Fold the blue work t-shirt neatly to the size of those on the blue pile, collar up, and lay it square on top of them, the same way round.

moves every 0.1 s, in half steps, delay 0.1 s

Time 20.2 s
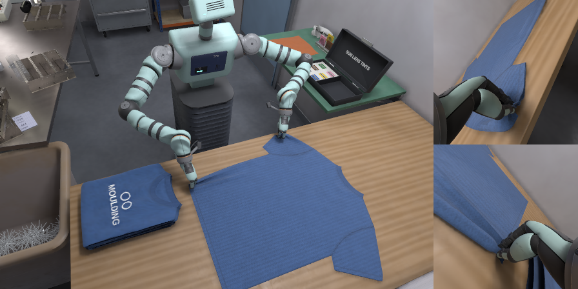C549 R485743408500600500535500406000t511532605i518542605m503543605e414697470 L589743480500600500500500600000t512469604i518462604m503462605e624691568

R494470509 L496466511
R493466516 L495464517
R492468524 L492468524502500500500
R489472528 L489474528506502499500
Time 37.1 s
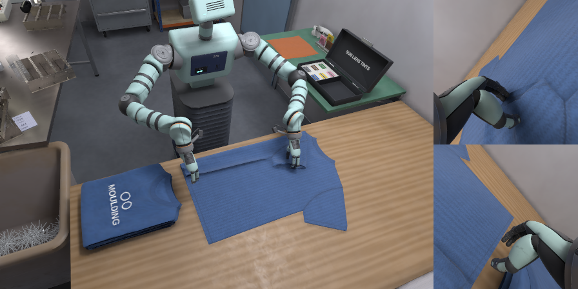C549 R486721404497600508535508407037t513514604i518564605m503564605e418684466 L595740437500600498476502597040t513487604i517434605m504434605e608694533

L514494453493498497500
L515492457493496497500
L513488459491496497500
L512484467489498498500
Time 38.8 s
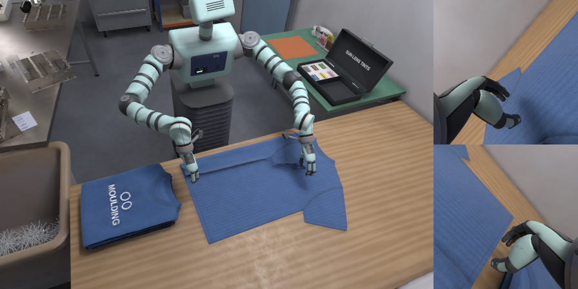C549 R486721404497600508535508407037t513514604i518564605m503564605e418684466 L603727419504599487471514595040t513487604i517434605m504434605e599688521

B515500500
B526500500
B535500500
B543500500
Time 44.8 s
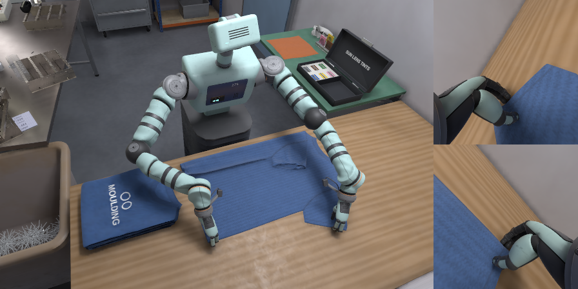C549 R506743351500600500535500406025t513520605i517557606m503558605e434697413 L625743366500600500515500599028t512481605i517440605m504441605e614692460

R497502507t500505500i500494500m500495500 L500502510t501495500i500504500m500505500
R497502507t500505500i500494500m500495500 L500502510i500504500m500505500
R497502507t500506500i500494500m500495500 L500502510t500496500i500504500m500505500
R497502507t500506500i500494500m500495500 L499502508t501496500i500504500m500505500
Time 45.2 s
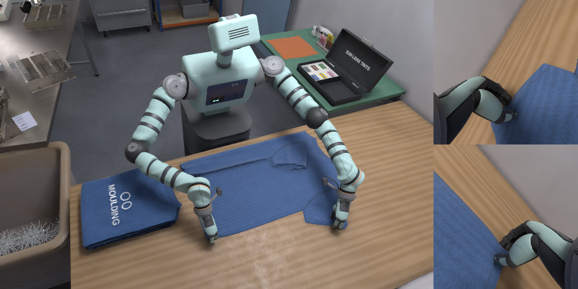C549 R505743352500600500535500406014t512525605i517550606m503552605e433697413 L625743368500600500514500599017t512475604i517445605m504447605e616693462

R497502507t500506500i500493500m500495500 L499502508t501496500i500504500m500505500
R497502507t500506500i500493499m500495500 L500502510t501496500i500504500m500505500
R497502507t500507499i500493498m500495500 L500504510t500496500i500504500m500506500
R497504507t500508499i500494498m500494500 L500502510t500496500i500504500m500506500
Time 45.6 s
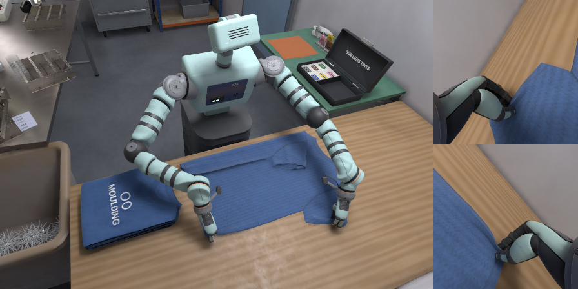C549 R505743353500600500535500406003t512530605i518544606m503547605e432697414 L625743369500600500514500599007t512470604i517449605m504452606e618694464

R497504505t500503499i500497499m500494499 Lt500496500i500505500m500506499
Rm500493499 Lt500496500i500505500m500507499
Rt501512496i499491497m501495497 Lt500495500i500506500m500507499
Rt503527489i497482492m501492495 Lt500499500i500507499m500502499
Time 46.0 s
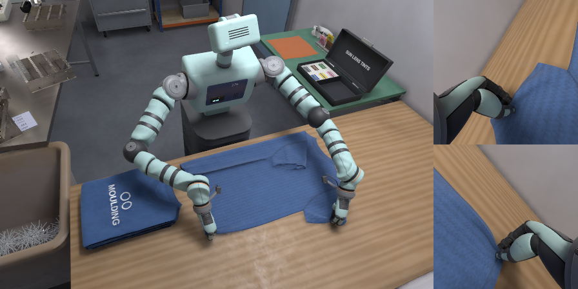C549 R505743354500600500535500406001t512530606i518544606m503543606e432697414 L625743370500600500515500599001t512468605i518453606m503456607e619695465

Rt505539479i496474486m502488492 Li500508498
Rt506541475i496474484m501486491 Lt501489497m501506497
Ri495473484m502487492 Lt503475490i498515493m501512495
Lt505463480i497523487m501516491
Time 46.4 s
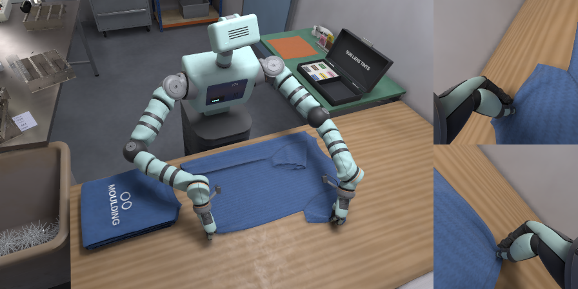C549 R505743354500600500535500406000t513533605i519542606m503541605e432697414 L625743370500600500515500599000t512469605i518456606m503456607e619695465

Lt506459475i496526484m502517489
Rt505539476 Li495525485m502516490
Li496526485
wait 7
R499496504 L497492507
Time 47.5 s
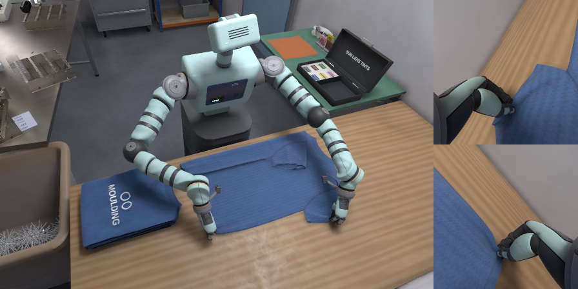C549 R505743354500600500535500406000t513534605i519543606m503541605e432697414 L625743370500600500515500599000t512468605i518456606m503459606e619695465

R499490506498500500500 L496478511498498500500
R497482509494500499500 L495464515496494499500
R494474513493500497500 L494454521494492499500
R493472518493500497500 L488448526494492501500
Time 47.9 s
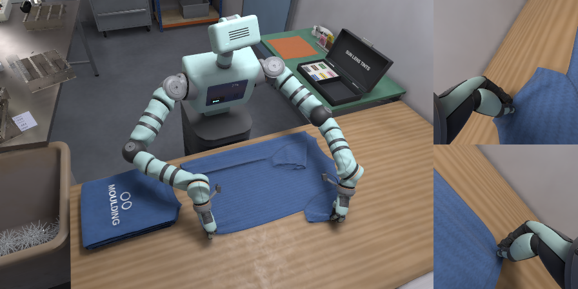C549 R505742354500600498535498406000t513534605i519543606m503541605e430696414 L625739371500600499512501599000t512468605i518456606m503459606e623694468

R493472519493498497500 L487444529494490501500
R493472519491500497500 L487440531494486501500
R492472524491500497500 L486436535492486501500
R489472528491500496500 L485436539492484501500
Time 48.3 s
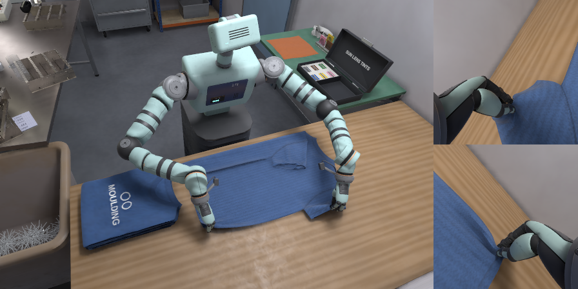C549 R503736358503600492535492407000t513534605i519543606m503541605e426694416 L622727377501600494504506600000t512468605i518456606m503459606e631691476

R489474530491500496500 L483438544492484501500
R487480531491500497500 L482444546492484499500
R487484531491500497500 L482454546494484499500
R489488528491500497500 L483462542494486501500
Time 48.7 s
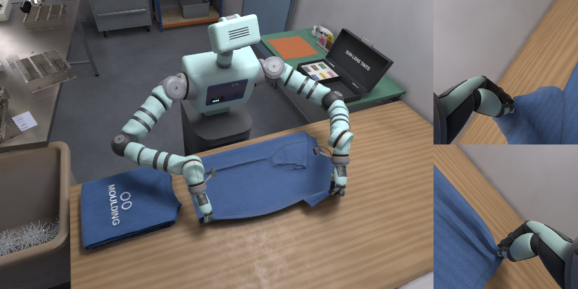C549 R501731364505599485534484407000t513534605i519543606m503541605e420692419 L619714386502599487492513599000t512467605i518456606m503459606e638687485

R490488526491500497500 L483466540494486501500
R492490526493500497500 L484472537496488499500
R494492521495500497500 L487480531496490499500
R496496513 L493488518
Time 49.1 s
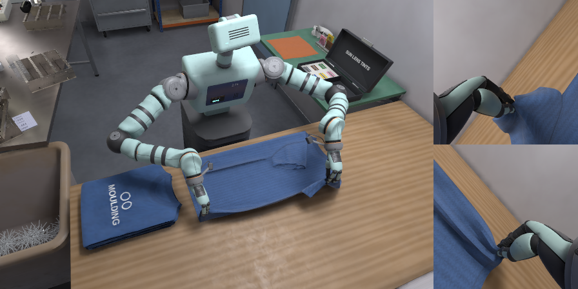C549 R499728369507597479534478409000t513534605i519543606m503541605e416691422 L615707394504598483482518597000t512467605i518456606m503459606e641683491

hold
L498498502
hold
hold
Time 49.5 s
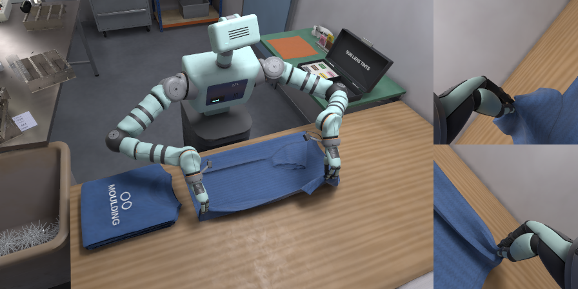C549 R499728371508597478534477409000t513534605i519543606m503541605e415691423 L614706396505598482480519596000t512467605i518456606m503459606e642682492

hold
hold
hold
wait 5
R498498500498500500500
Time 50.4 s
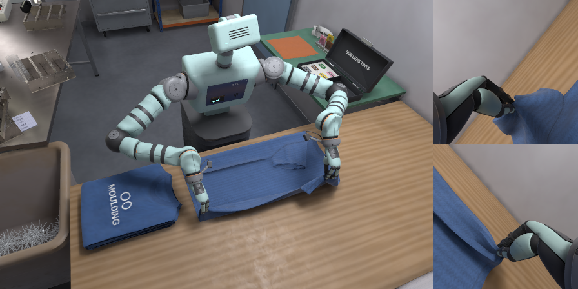C549 R499728371508597478534477409000t513534605i519543606m503541605e415691423 L614706396504598482480519596000t512467605i518456606m503459606e642682492

R500498498 B498500500
R501496496 B496500500
R503494493 B495500500
R504496491 B494500500
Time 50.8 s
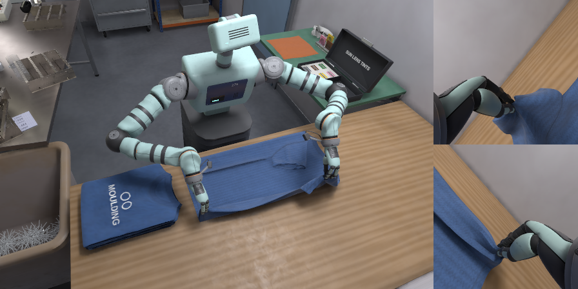C549 R498728370508597478534476409000t513534605i519543606m503541605e415692424 L614706397504598482480519596000t512467605i518456606m503459606e641682493

R506498487 B492500500
R505496485 B491500500
R505496483 B490500500
R507498481 B488500500
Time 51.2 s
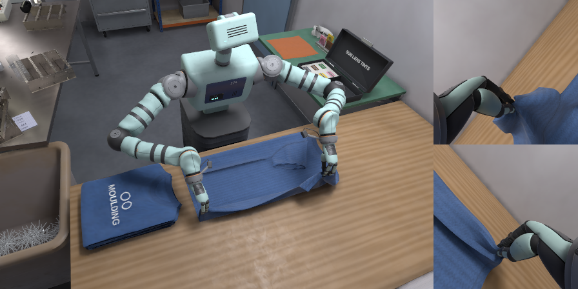C549 R498728370508597478534476409000t513534605i519543606m503541605e415692425 L613706400504598482480519596000t512467605i518456606m503459606e640682496

R508498478 B487500500
R510496476 B486500500
R510496474 B485500500
R510496474 B485500500
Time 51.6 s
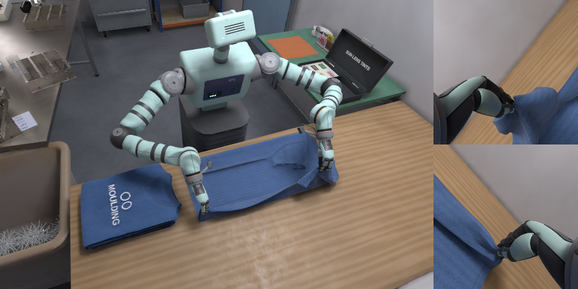C549 R499729370508597478534476409000t513534605i519543606m503541605e417693428 L611706406505598482480519596000t512467605i518456606m503459606e638682501

R512496474 B485500500
R511498472 B484500500
R511496470 B483500500
R511494472 B483500500
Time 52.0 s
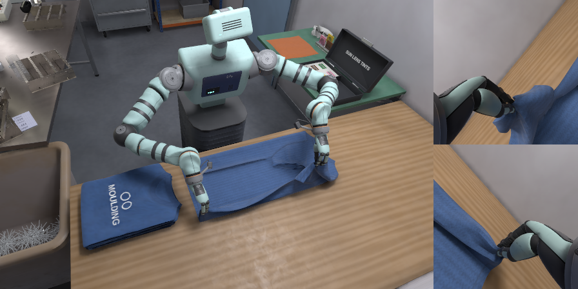C549 R499729370508597478534476409000t513534605i519543606m503541605e419694433 L608706412504598482480519596000t512467605i518456606m503459606e636682507

R512494474 B484500500
R509496472 B484500500
R509498472 B485500500
R510498474 B485500500
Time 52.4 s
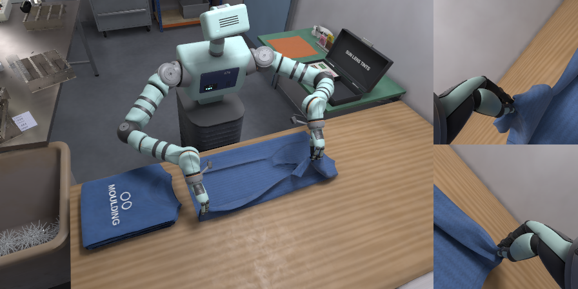C549 R499728370508597478534476409000t513534605i519543606m503541605e421695437 L606706419505598482480519596000t512467605i518456606m503459606e634682514

R510498476e522496488 B486500500
R508496478 B486500500
R508494478 B487500500
R509496480 B489500500
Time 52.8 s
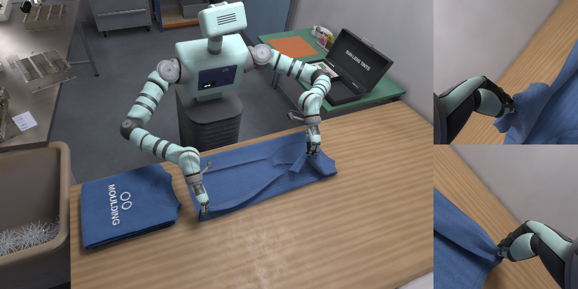C549 R499729370508597478534476409000t513534605i519543606m503541605e423694441 L604706425504598482480519596000t512467605i518456606m503459606e631683520

R505496483 B490500500
R505498485 B491500500
R504496489 B493500500
R503496491 B494500500
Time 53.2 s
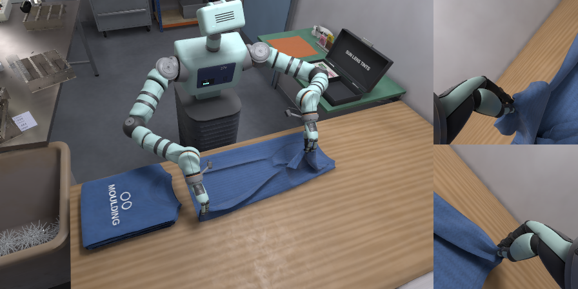C549 R499728370508597478534476409000t513534605i519543606m503541605e425694444 L602706429504598482480519596000t512467605i518456606m503459606e630683524

R501498494 B496500500
R502498498 B497500500
hold
hold
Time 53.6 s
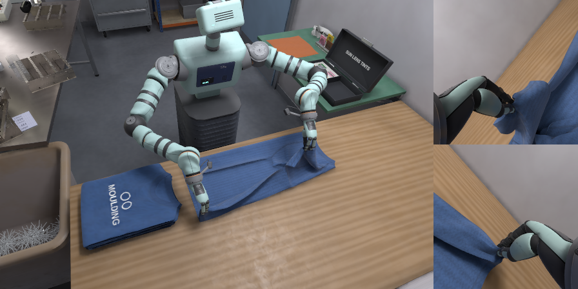C549 R499729370508597478534476409000t513534605i519543606m503541605e426694445 L602706431504598482480519596000t512467605i518456606m503459606e629682526

hold
R498496502
hold
hold
hold
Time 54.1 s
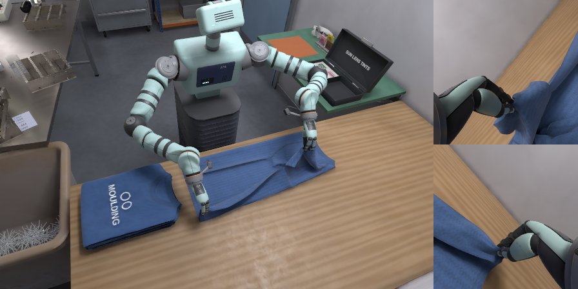C549 R499728370508597477534476409000t513534605i519543606m503541605e426694445 L602706431504598482480519596000t512467605i518456606m503459606e629682526

hold
R496498511498500498500 L496502511498496498500
R492498522493500497500 L492508522496490499500
R489498528491500497500 L489512528492486499500
R487500531491500496500 L487514531492486499500
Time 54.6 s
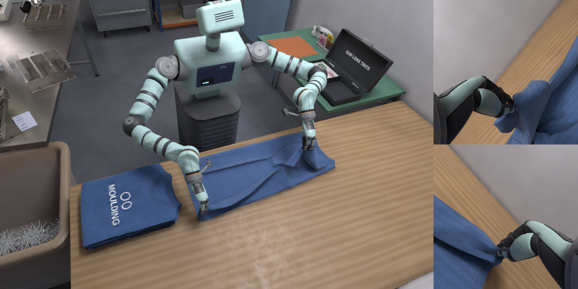C549 R498729372509596475533474410000t513534605i519543606m503541605e424695446 L601708433506598480476520595000t512467605i518456606m503459606e630683528

R487504531489500496500 L486522535491484497500
R488506533489500496500 L486526537491482496500
R490508532489500496500 L486530537491480496500
R488510533489500496500 L485534539489478496500
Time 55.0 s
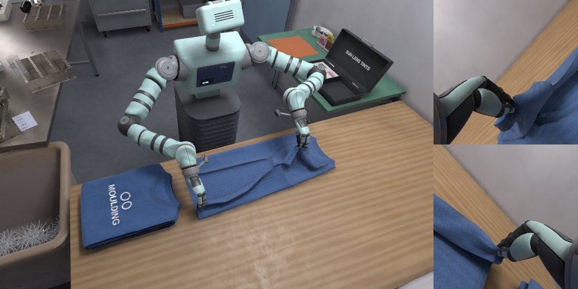C549 R495730378512594468532466412000t513534605i519543606m503541605e417698450 L598713440510596474466528590000t512467605i518456606m503459606e631686532

R487512531489500496500 L485536539489480496500
R489514528489500496500 L487538539489480494500
R490516526491500496500 L488540537491480494500
R492516524491500497500 L488540533491482494500
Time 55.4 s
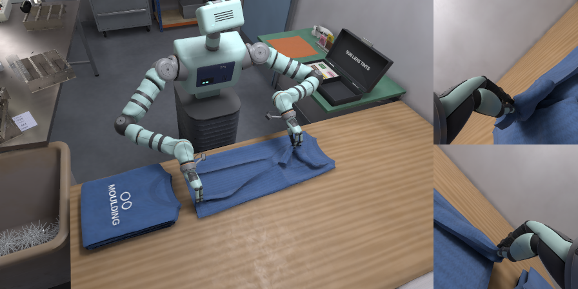C549 R493733385515591460531457415000t513534605i519543606m503541605e412703455 L596721448518593468453536581000t512467605i518456606m503459606e629694534

R493516519491500497500 L489540530493484493500
R495516517493500497500 L491538528493484493500e482544503
R495514515493500497500 L492532524493486495500e484538503
R496512513 L493526519495490495500e484534503
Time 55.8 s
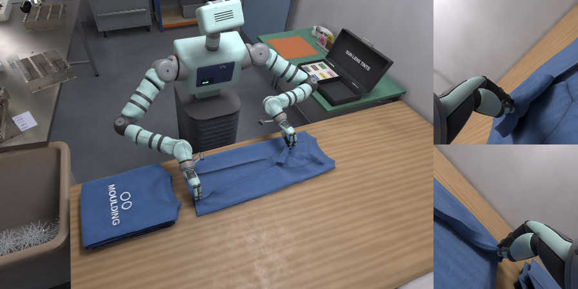C549 R492737389517588455530452418000t513534605i519543606m503541605e409707459 L594730454527590465445544571000t512467605i518456606m503459606e626705536

L496514511497494496500e490520502
Le496506499
R498498502 L500498502
hold
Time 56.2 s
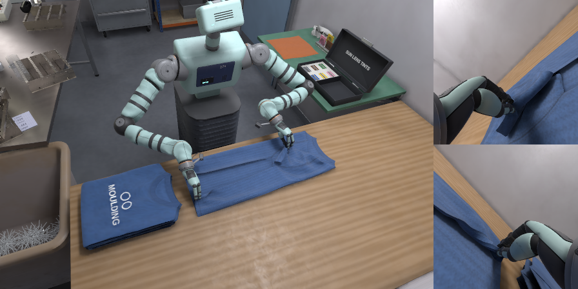C549 R491739390517587453530450419000t513534605i519543606m503541605e408709461 L593734456531588464443547567000t512467605i518456606m503459606e624709536

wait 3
L500498500
hold
L500496500
hold
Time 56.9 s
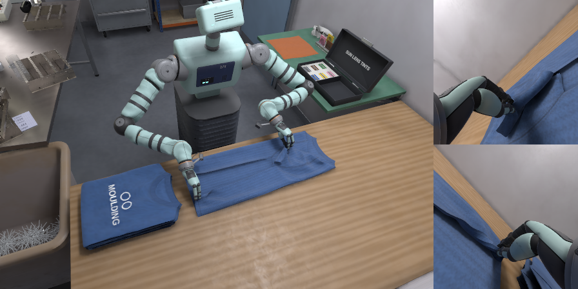C549 R491739390517587453530450419000t513534605i519543606m503541605e408709461 L593734456531588465443547567000t512467605i518456606m503459606e624710536

hold
hold
R500496502498498500500 L504492497
R500496500 L507488493498500500500
R500496500 L508486490496500499500
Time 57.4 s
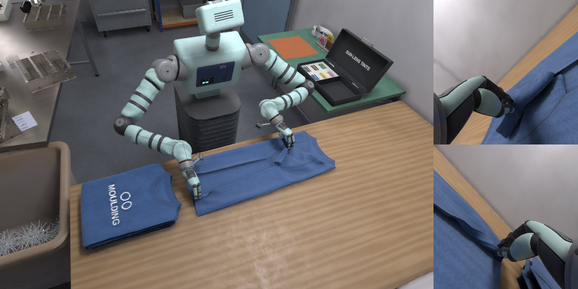C549 R491739390517586453531450419000t513534605i519543606m503541605e408709461 L594733455531588464443547567000t512467605i518456606m503459606e624709536

R500496500 L508488488
R502496500 L508492488495500497500
L508496488495500495500
R500498500 L508500490493500495500
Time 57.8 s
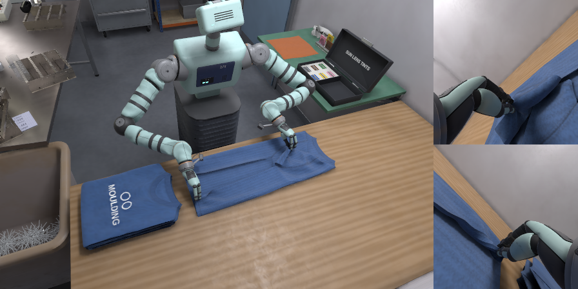C549 R491739389517586453531450419000t513534605i519543606m503541605e408709460 L596732452532587462444550566000t512467605i518456606m503459606e624708535

R500498500 L509506492493500495500
R500498500 L507510495493500495500
R500500500 L504510497495500495500
L502506500
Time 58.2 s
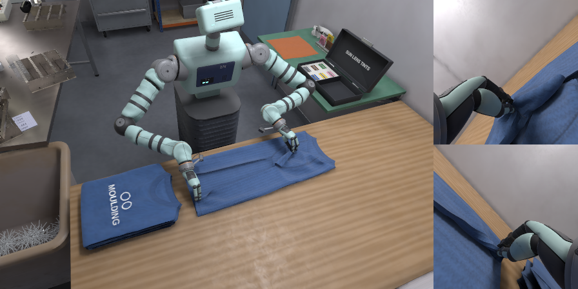C549 R491739389517586453531450419000t513534605i519543606m503541605e409709460 L598734450535583458446555563000t512467605i518456606m503459606e624708535

L500500500498500500500
R500496502
hold
hold
hold
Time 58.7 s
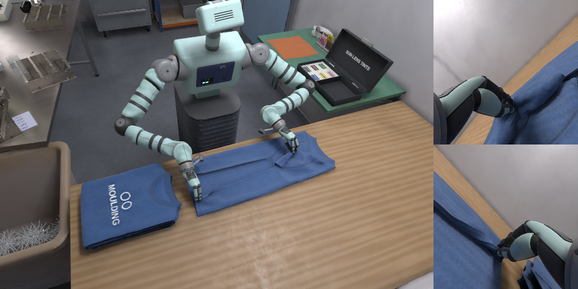C549 R492739389517586453531450419000t513534605i519543606m503541605e409709460 L598734450536583457446556563000t512467605i518456606m503459606e624708535

R500492500 L499480496502502502500e506482491
R502488498502500500500 L502462489505506503500
R503486495504500499500 L503452485507508505500
R503486493504500501500 L506446479509510504500
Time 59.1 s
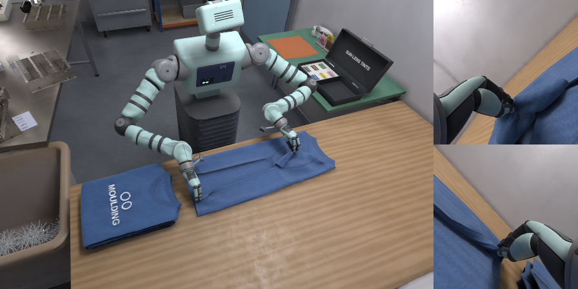C549 R492738388517587454530451419000t513534605i519543606m503541605e409709460 L598729448533584458447554566000t512467605i518456606m503459606e625705534

R503484491504500501500 L507444472509512506500
R502482489504500501500e507482484 L510444466509512506500e511448480
R504480489504500501500e509480482 L513446457511512506500
R506482489504500501500 L515450450512514508500
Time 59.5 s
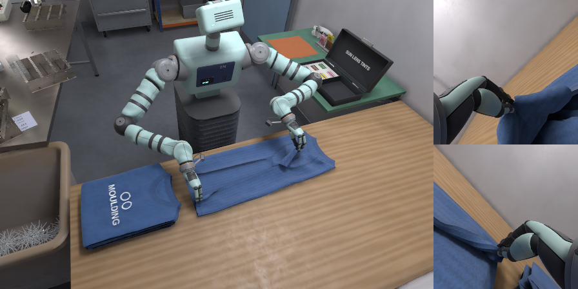C549 R493735386517589457531454417000t513534605i519543606m503541605e410705457 L600718441526589462451546574000t512467605i518456606m503459606e628695531

R506484487504500501500 L518452440512514510500
R506482487504500501500 L522454433512516508500
R505484485505500503500 L526464428511516506500
R505486485505500503500 L526476428511514506500
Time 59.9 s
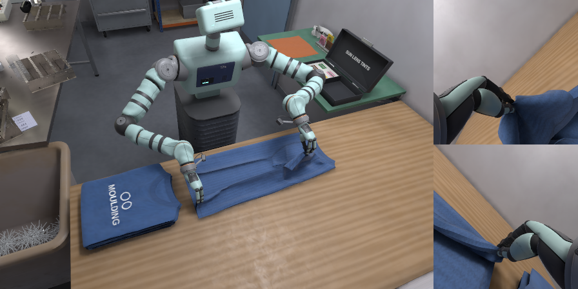C549 R494732383515590460532457415000t513534605i519543606m503541605e412702454 L604709427516594469457535583000t512467605i518456606m503459606e628686524

R506488487504500501500 L524488431509514504500
R505488485504500501500 L523498435507512503500
R506488487504500501500 L522506443507510503500
R504492489504500501500 L521510449504508501500
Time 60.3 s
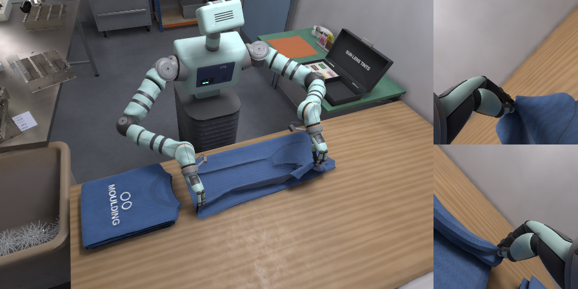C549 R495731379514592464532461414000t513534605i519543606m503541605e415700451 L609708412510596475464527590000t512467605i518456606m503459606e623683515

R504492489504500501500 L517514456502508502500
R504494491 L514516465502506500500
R501496496 L509510482
R500496500500500500500
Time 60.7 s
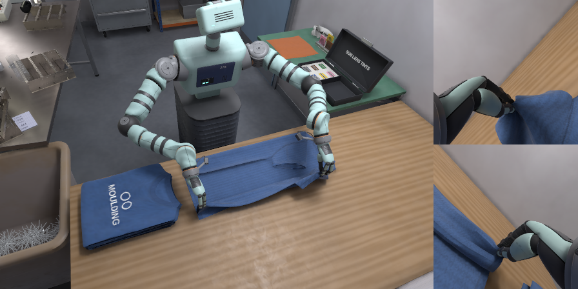C549 R496730376513593466532464413000t513534605i519543606m503541605e418698450 L613711402508597477469524592000t512467605i518456606m503459606e618684507

hold
hold
hold
hold
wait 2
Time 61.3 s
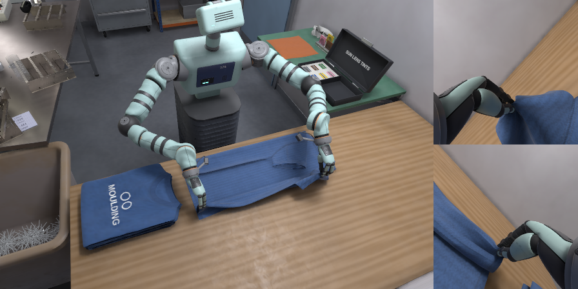C549 R496730376513593466532464413000t513534605i519543606m503541605e418698450 L613711402508597477469524592000t512467605i518456606m503459606e617684507

L498496502
hold
R499496504 L497496509
R499496506 L494496523498498500500
R497498509498500500500 L490498536496496499500e519502527
R496498509 L488500547493494497500
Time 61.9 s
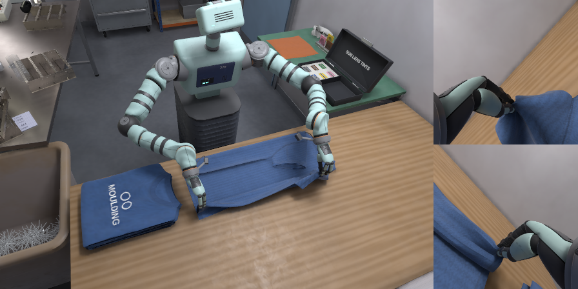C549 R496730377513593466532464413000t513534605i519543606m503541605e418698450 L612711404508597476468525591000t512467605i518456606m503459606e618684508

R496498511498500498500 L485498553491492497500
R496500513496500499500 L484502558491492497500
R496502513496500499500 L482504560491490497500
R494502513496500499500 L483506562491490496500
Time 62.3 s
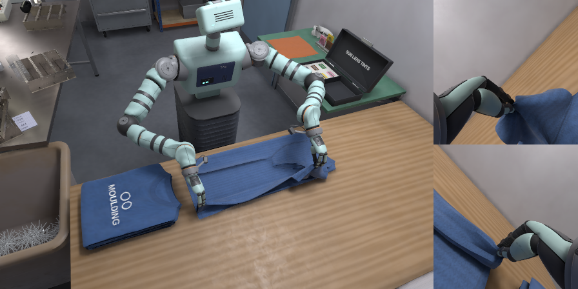C549 R496730378513592464532462413000t513534605i519543606m503541605e416699451 L610711415512595471464532588000t512467605i518456606m503459606e624686518

R493502516496500499500 L481508562491488496500
R493504518496500499500 L481514562489486496500
R493506519496500499500 L481522562489486494500e508522531
R493508519495500497500 L481530562488486492500e503528526
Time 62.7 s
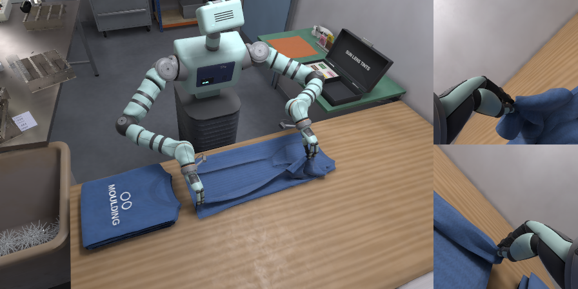C549 R494732381514591461532459415000t513534605i519543606m503541605e414701453 L606714428518592464458540581000t512467605i518456606m503459606e628690526

R493510519493500497500 L482534558488484492500e498538523
R493512518 L483538552490486492500e493544518
R495512517496500499500 L484538546491488494500e491544516
R495512515496500499500 L487538539491488494500e488542512
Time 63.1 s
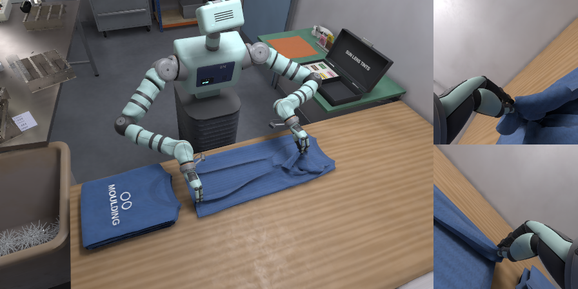C549 R493734385516589458531455416000t513534605i519543606m503541605e411704456 L602721440527587459452549573000t512467605i518456606m503459606e628697533

R495510515496500499500 L488534535493488493500
R496510513495500497500 L489532530493490495500
R496510511496500499500 L490530526495492495500
R496510509496500499500 L492528522495494497500
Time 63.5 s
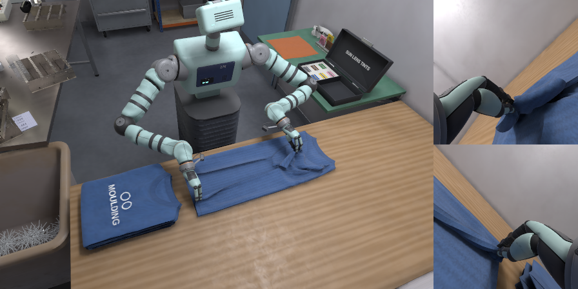C549 R492737388517588455530452418000t513534605i519543606m503541605e410707459 L600729448534583456449556565000t512467605i518456606m503459606e626706536

R497506509e498502502 L495522515497496496500
hold
R498498502
L500498502
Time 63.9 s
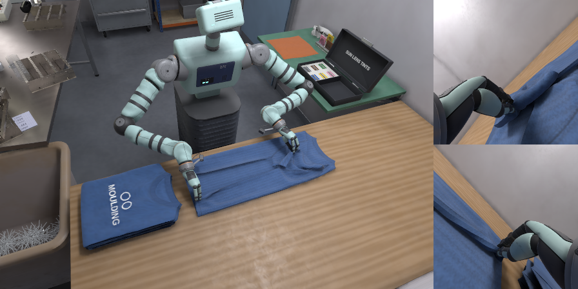C549 R492739389518587453530450419000t513534605i519543606m503541605e409708460 L599734451538581455448558562000t512467605i518456606m503459606e624710538

hold
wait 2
L495496505
L489496508498498500500
L484498511
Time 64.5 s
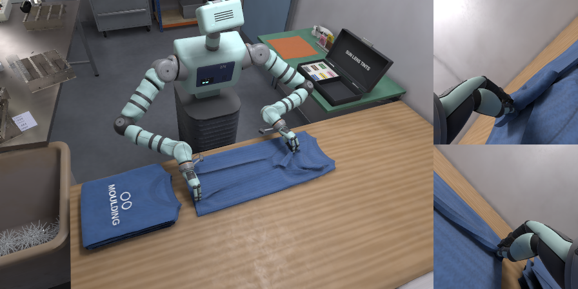C549 R492739389518587453530450419000t513534605i519543606m503541605e409708460 L598734451538581456448558563000t512467605i518456606m503459606e624711538

L482498513
L486498511
L487498508e497504494
L491498506
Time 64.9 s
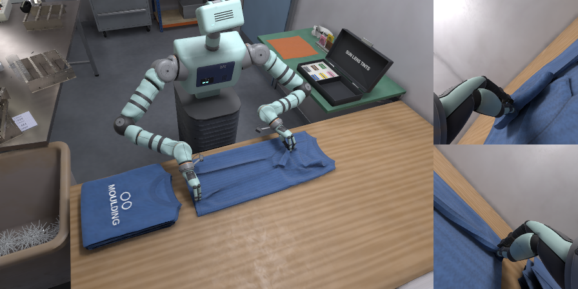C549 R491739389518587453530450419000t513534605i519543606m503541605e409708460 L595735453538581455447559562000t512467605i518456606m503459606e622714538

hold
hold
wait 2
Rt505535479i496475486m501489494 Lt506463478i497525486m502514491
R500494502t503518491i498490495m501500498 L499496504500500502500t503480490i499510494m501501496
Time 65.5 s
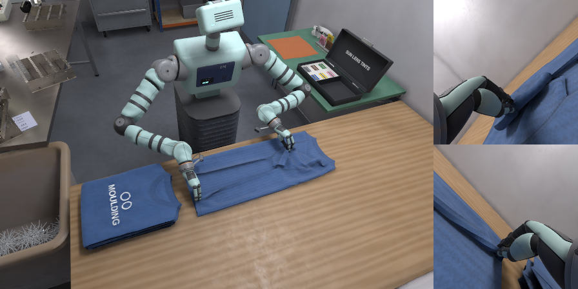C549 R491739389518587453530450419000t513534605i519543606m503541605e409708460 L594735453538581455448559562000t512467605i518456606m503459606e622714537

R498494502500500502500t500492499i499511500m500513500 Lt501506498i500489499m500484499
R499494504502500502500t500478500i500520500m499523501 L499496504t501519500i499480500m501481500
R499494504t500476500i499521499m500521500 L499496504502500502500t501524500i499478499m501478499
R499494504i499517499m500515500 L497496505t500519501i499485500m500486500
